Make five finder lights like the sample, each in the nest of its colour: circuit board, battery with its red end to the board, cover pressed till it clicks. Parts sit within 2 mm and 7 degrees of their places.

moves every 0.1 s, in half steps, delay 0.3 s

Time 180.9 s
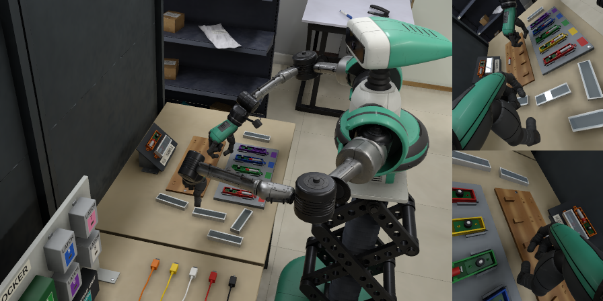C534 R511759623500600500409500459008t518531606i518564608m507544574r490540566l479539560e591702696 L497739542499600500493500400024t516481606i516426608m507456574r490460566l479461559e566683480

R433502500503554501500e456498433
R442502500503548501500
R453506499501538502500
R462510501501530502500
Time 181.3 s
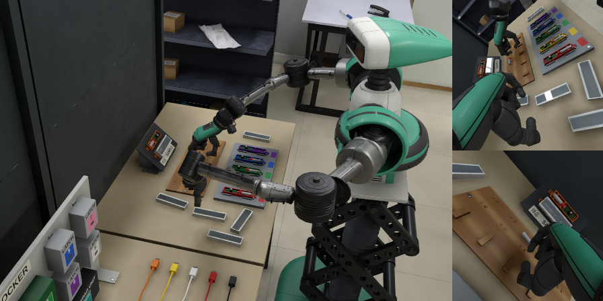C534 R496759623500600499400500500008t518531606i518564608m507544574r490540566l479539560e581705684 L497738542499600500493500400024t516481606i516426608m507456574r490460566l479461559e566683480

R476514501501520502500
R488514499500510500500
hold
hold
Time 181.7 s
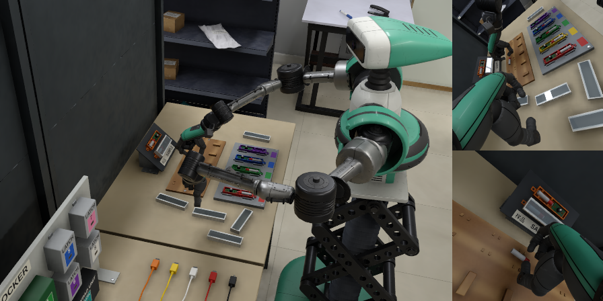C534 R484761623500600499405500530008t518531606i518564608m507544574r490540566l479539560e574705671 L497739542499600500493500400024t516481606i516426608m507456574r490460566l479461559e566683480

R501500502
hold
hold
hold
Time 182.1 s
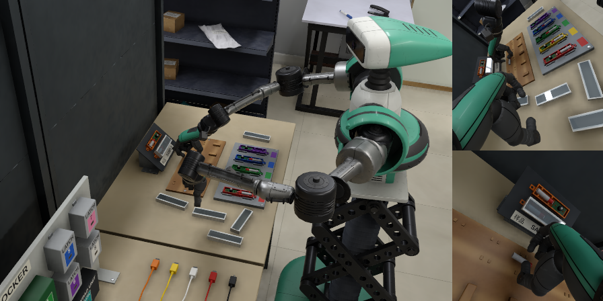C534 R484762623500600499405500532008t518531606i518564608m507544574r490540566l479539560e574706670 L497739542499600500493500400024t516481606i516426608m507456574r490460566l479461559e566683480

R500504500
R501508502502502499500
R501512502
R500512500
R501512497
R502510499
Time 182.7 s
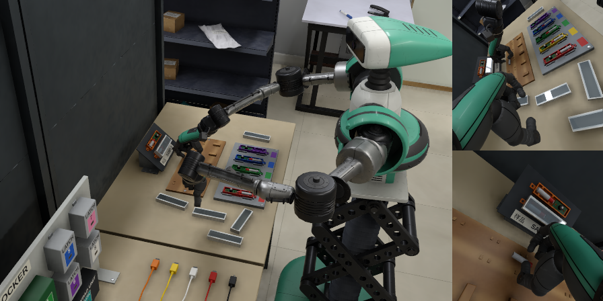C534 R484763624500600500405500532008t518531606i518564608m507544574r490540566l479539560e574706669 L497739542499600500493500400024t516481606i516426608m507456574r490460566l479461559e566683480

R500506500
hold
hold
Rt500502500i500497500
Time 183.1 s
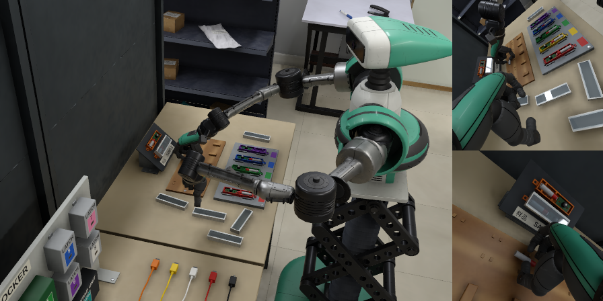C534 R484766624500600500406500533008t518531606i518564608m507544574r490540566l479539560e574707669 L497739542499600500493500400024t516481606i516426608m507456574r490460566l479461559e566683480

Rt499505500i500495500
Ri500495500
Rt500503500i501495500
Ri500495500
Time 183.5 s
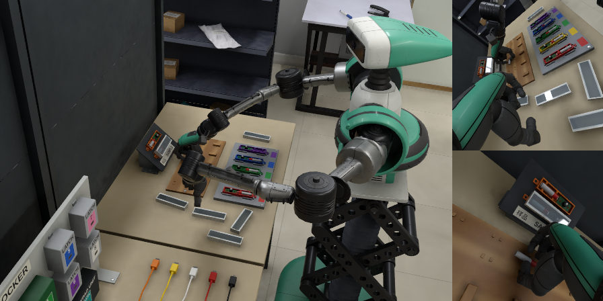C534 R483766624500600500406500533007t518531606i518563608m507544574r490540566l479539560e574707669 L497739542499600500493500400024t516481606i516426608m507456574r490460566l479461559e566683480

Rt500501500i500495500
Rt500500501i500499500
Rt500500499i500498498l500501499
Rt501502498i501497497m500500497r500500497l501500498
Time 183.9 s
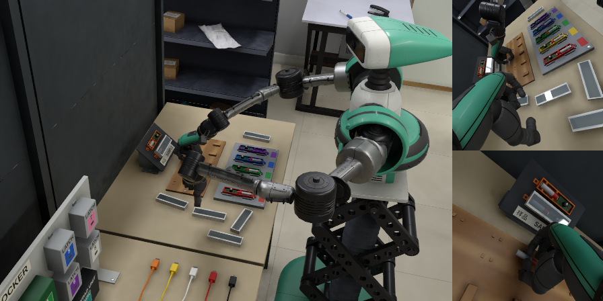C534 R483766624500600500406500533000t518535606i518557608m507544574r490540566l479539560e574707669 L497739542499600500493500400024t516481606i516426608m507456574r490460566l479461559e566683480

Rl501500497
Rt500504498i500496499m500500497r500500497l501500497
Ri500496499m500500497r500500497
Rm500500497r500500497l500500498
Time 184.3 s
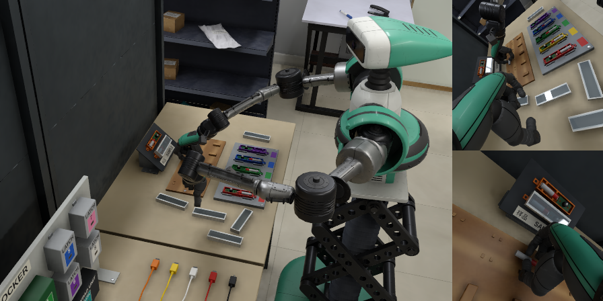C534 R484766624500600500406500533000t518534606i519556607m507544571r490540564l479539558e574707669 L497739542499600500493500400024t516481606i516426608m507456574r490460566l479461559e566683480

Rm500500497r500500497l500500498
R500492500m500500497r500501497l500501498
R503484501500498500500
R513472503500490500500m500501498l500501499
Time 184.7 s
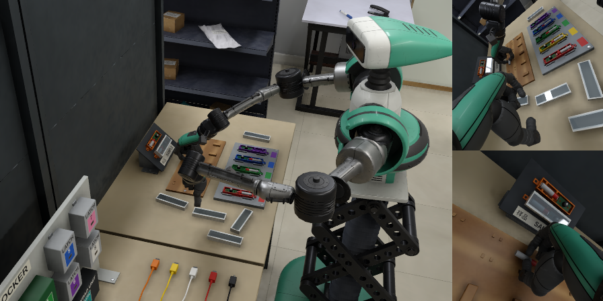C534 R484766624500600500406500533000t518534606i519556608m507544568r490540561l479539555e574707669 L497739542499600500493500400024t516481606i516426608m507456574r490460566l479461559e566683480

R526466507500482500500
R543470514500468500500m500501499r500501499l500501499e527484567
R558480518500456500500e540486581
R573492522500446500500e553490590
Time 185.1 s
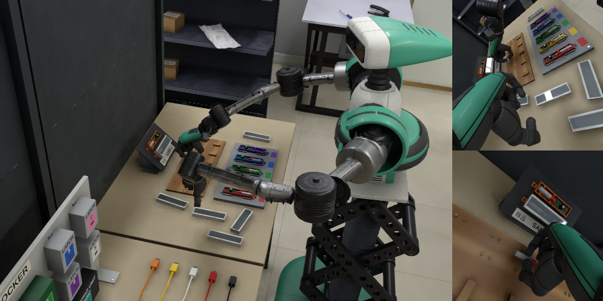C534 R485762624500600500404500529000t517535606i519556608m507544565r490541559l479540553e575706670 L497739542499600500493500400024t516481606i516426608m507456574r490460566l479461559e566683480

R581496524500440500500e563490587
R586500524499436498500
R585498523499436498500
R586500524499436498500
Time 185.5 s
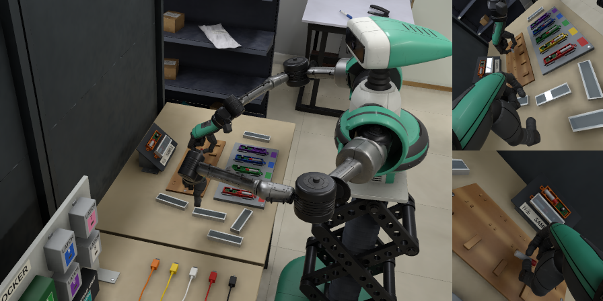C534 R497759628499600501400499497001t517535606i519556608m507545565r490542558l478541553e582704685 L497739542499600501493500400024t516481606i516426608m507456574r490460566l479461559e566683480

R584500525499436498500
R584500525499436498500
R584500525497436499500
R584500525497436499500
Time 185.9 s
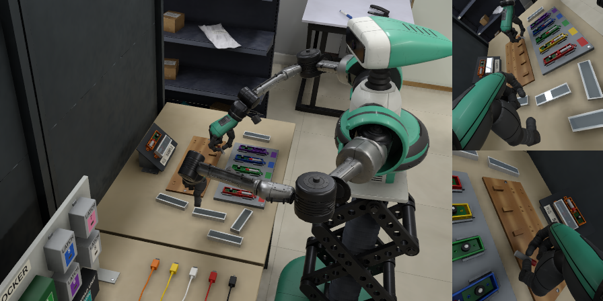C534 R514758632498600501411499454001t517535606i519556608m507545565r490542558l478541553e596701700 L497739542499600500493500400024t516481606i516426608m507456574r490460566l479461559e566683480

R583500524499436498500
R575500521500440500500
R567502518500448500500
R555504515499458498500
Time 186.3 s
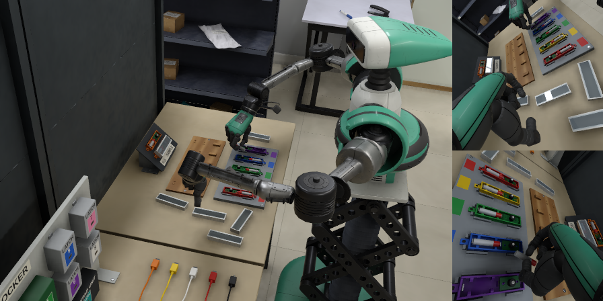C534 R531759637498600500439499420001t517535606i519556608m507545565r490542558l478541553e609698709 L497739542499600501493500400024t516481606i516426608m507456574r490460566l479461559e566683480

R543508514499466498500e514494506
R527512509499478498500
R515514504501488497500
R507510501
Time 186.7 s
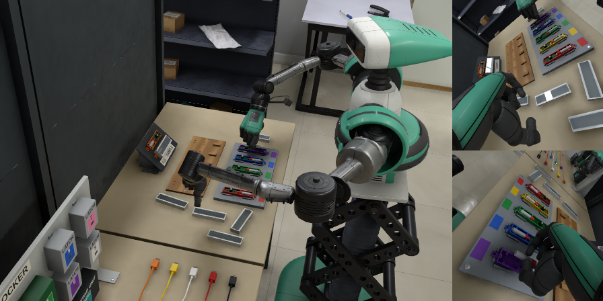C534 R544759641497600500469499405001t517535606i519556608m507545565r490542558l478541553e617697712 L497739542499600500493500400024t516481606i516426608m507456574r490460566l479461559e566683480

hold
hold
hold
R499500498500504500500
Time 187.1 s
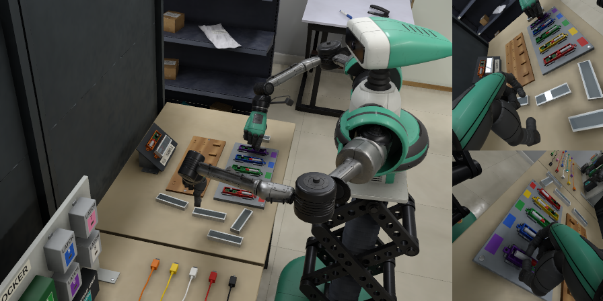C534 R547761642498600500477500403001t517535606i519556608m507545565r490542558l478541553e618697713 L497739542499600500493500400024t516481606i516426608m507456574r490460566l479461559e566683480

R499500498500508500500
R499502498500510500500
hold
R502506499500504500500
R500508500
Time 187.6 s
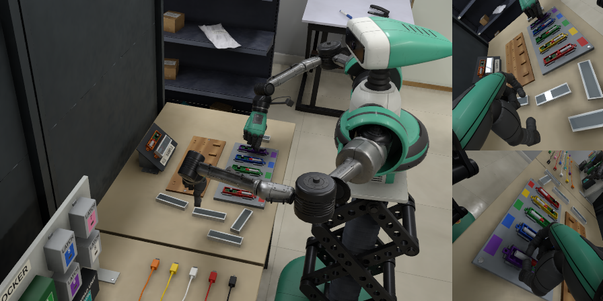C534 R547762642498600500473500404001t517535606i519556608m507545565r490542558l478541553e618697713 L497739542499600500493500400024t516481606i516426608m507456574r490460566l479461559e566683480

R500510500
R500508500t501503499i501497499r500501499
Rt500501500i500499500r500501500
Rt500499500i500501500r500499500
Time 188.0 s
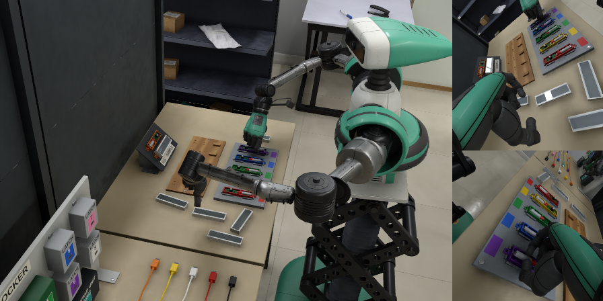C534 R547763641498600500471500404001t517534606i519556608m507545565r490542558l478541553e618698713 L497739542499600500493500400024t516481606i516426608m507456574r490460566l479461559e566683480

Rt500498500i500502500r500499500
Rt500497500i500503500
R500502500
Rt500499500i499503500
Rt500501500i499503501
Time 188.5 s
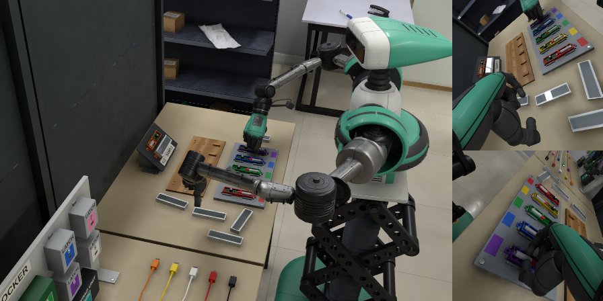C534 R547764641498600500471500404002t517534606i519556608m507545565r490541558l478541553e618698713 L497739542499600500493500400024t516481606i516426608m507456574r490460566l479461559e566683480

hold
hold
hold
hold
R500490500
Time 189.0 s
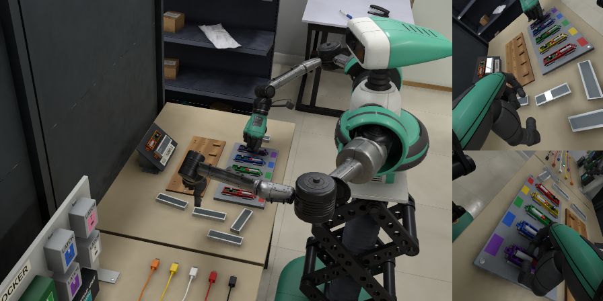C534 R547764641498600500471500404004t517533606i518559607m507545565r490541558l478541552e618698713 L497739542499600500493500400024t516481606i516426608m507456574r490460566l479461559e566683480

R499480498i499502502
R498480492i499502500m500499502r500500502l500500501
R497490486i500501499m500499505l501498503
R497500486i500500499m500499507r500499506
R498504492l500499502
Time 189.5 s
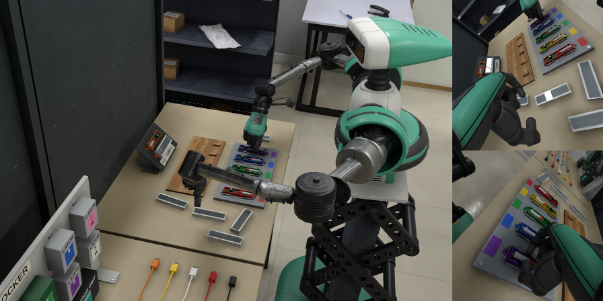C534 R547762641498600500471500404005t517533606i518560609m507545565r490541558l478541552e618697713 L497739542499600500493500400024t516481606i516426608m507456574r490460566l479461559e566683480

R500512496r500500504l500500502
R502520499m499500502r500500502l500500502
R500524500t500501500m499500502r500500502
R501526502l500500502
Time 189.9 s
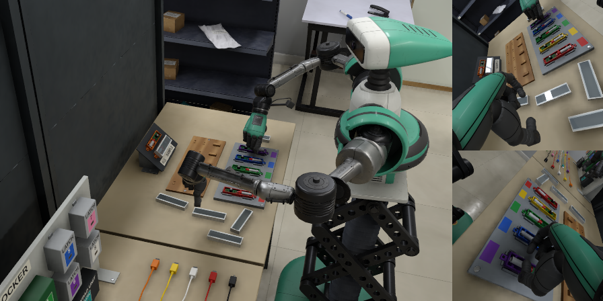C534 R546762639498600500471500404005t517533606i518561608m507544572r490540563l479539556e617698712 L497739542499600500493500400024t516481606i516426608m507456574r490460566l479461559e566683480

R503524501t500499503m500500501
Rt500498504l500500502
R502508499t500497506
R500498500t501496506
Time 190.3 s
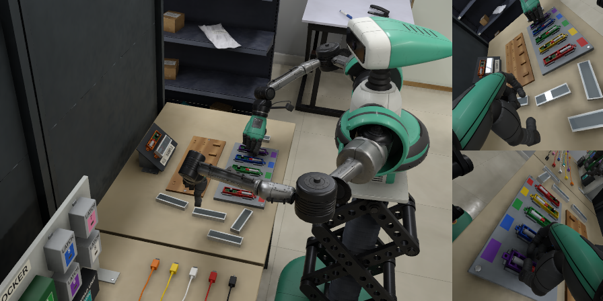C534 R546764639498600500471500404002t517536603i518561608m506543573r490540566l478539558e616699712 L498738542499600500493500400024t516481606i516426608m507456574r490460566l479461559e566683480

R500488500t501495506
R500484500t501495505
R503486501t500496503
Rt500500499
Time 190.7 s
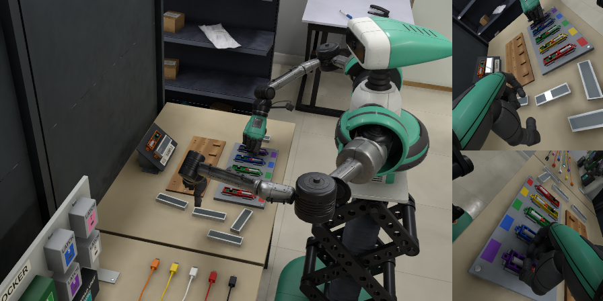C534 R546764639498600500471500404002t518535606i518561608m506543574r490540566l478539559e616699712 L497739542499600500493500400024t516481606i516426608m507456574r490460566l479461559e566683480

Rt499502497
hold
hold
R498490501t500501499
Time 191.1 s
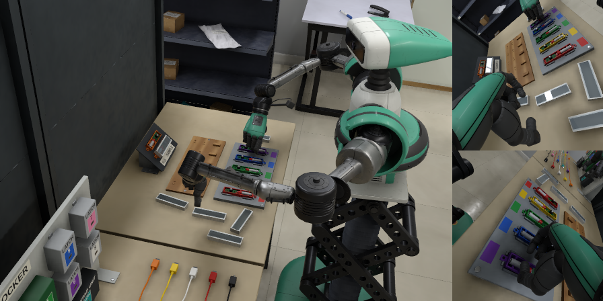C534 R546762639498600500471500404006t518531609i518561608m506543574r490540566l478539560e617698712 L497738542499600500493500400024t516481606i516426608m507456574r490460566l479461559e566683480

R500480500
R500470500
R500470500
R500478500
hold
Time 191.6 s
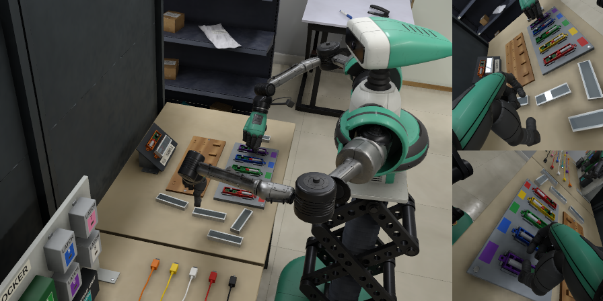C534 R546760639498600500471500404004t517533606i518561608m506543574r490540566l478539560e617698712 L497739542499600500493500400024t516481606i516426608m507456574r490460566l479461559e566683480

hold
hold
Rt500499501i500501502m500500501
Rt501493508i499510511m499501512
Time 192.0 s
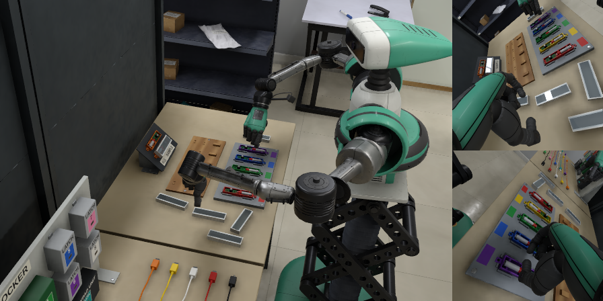C534 R546756639498600500471500404004t517534606i518561608m506543574r490540566l478539560e617696713 L497739542499600500493500400024t516481606i516426608m507456574r490460566l479461559e566683480

Rt500476517i501526517m499510532
Rt501462516i504537513m498538547
Rt500464509i503531505m500560538
Rt497477500i505518499m501547518
Rt497490498i503507498m502530502
hold
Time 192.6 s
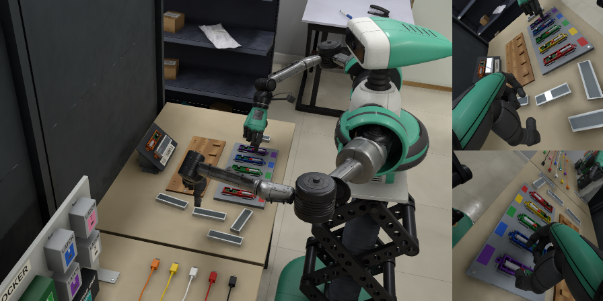C534 R546756639498600500471500404044t518511623i519587625m505553607r490540566l478539560e617696713 L497739542499600500493500400024t516481606i516426608m507456574r490460566l479461559e566683480

hold
Ri501504499
hold
hold
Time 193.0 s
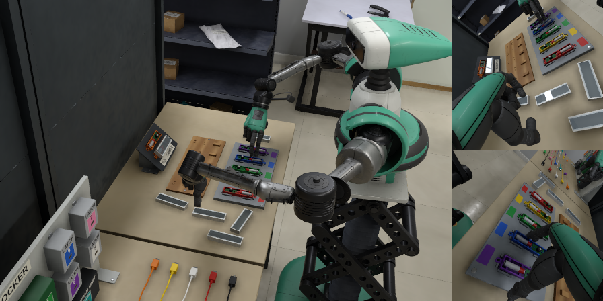C534 R546756639498600500471500404096t515488623i523602626m506605625r490540566l478539560e617696713 L497739542499600500493500400024t516481606i516426608m507456574r490460566l479461559e566683480

hold
hold
R500500509t500510502i500494501m500494501
R501500520498500501500t500516502i500488501m500488501
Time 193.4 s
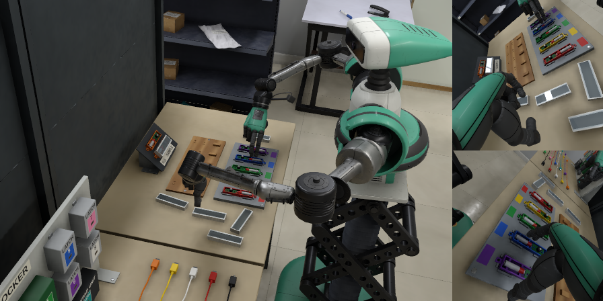C534 R546756639498600500471500404096t515488623i524605625m507606625r490540566l478539560e617696713 L497739542499600500493500400024t516481606i516426608m507456574r490460566l479461559e566683480

R503500537t500515501i500489500m500488500
R503500552497500499500t500511500m500489500e529486510
R503500570497500499500t500509500i500493499m500489500
R504500581t500512500i500489500m500488500
R506502584497500499500t500510500i500488500m500488500
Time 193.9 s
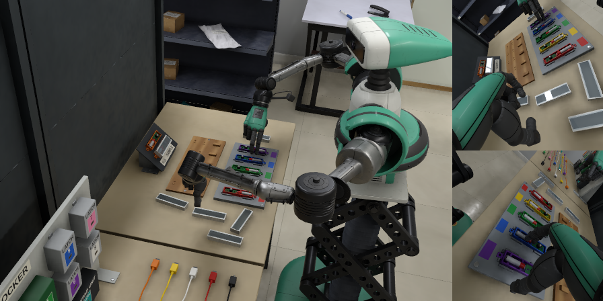C534 R546756643498600499471499404078t515502625i523593626m507596626r490540566l478539560e620696713 L497739542499600500493500400024t516481606i516426608m507456574r490460566l479461559e566683480

R504502581t500503500i500490500m500495500
R503506570498500501500t500502500i500495500m500495500
R503508552498500501500t500499500i500499500m500498500
R503512532t500505499i500499500m500496499r500500499l501500499
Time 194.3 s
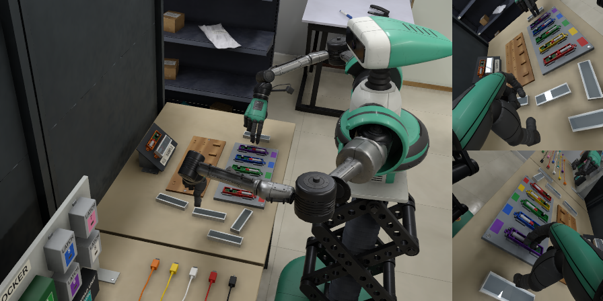C534 R547756658498600497471497404053t515514625i524582625m507582626r490540566l478539560e627693715 L497739542499600500493500400024t516481606i516426608m507456574r490460566l479461559e566683480

R501514515t500502500m500498500r500500501l501500500
R500510504t500504499i500497499m500497499r499500500
Rt500499500i500499500m499500500r500500501
Rt500499500m500501500
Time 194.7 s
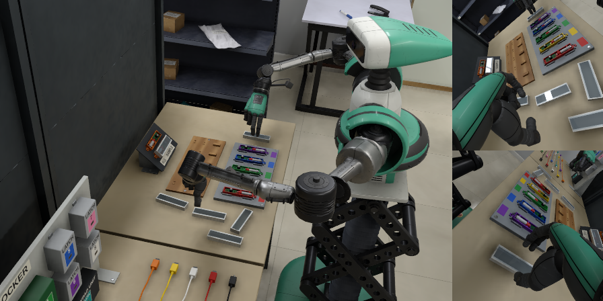C534 R548757669497600496471495404047t515516625i524578625m506577625r490540566l479539559e632693716 L497739542499600500493500400024t516481606i516426608m507456574r490460566l479461559e566683480

hold
R502500499
R502506499
R503514496
R501520497
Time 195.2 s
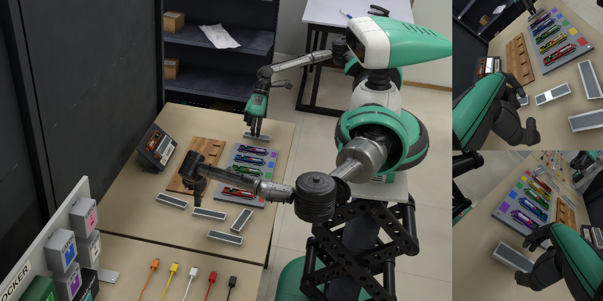C534 R548759670498600496471496404044t515517624i524576625m506577625r490540566l479539559e631693716 L497739542499600500493500400024t516481606i516426608m507456574r490460566l479461559e566683480

R501522497t500503500i500497500m500497500
R500520500t500509500i500491500m500492500
R500516500t500512500i500488500m500488500
R500508500t500511500i500488500m500488500
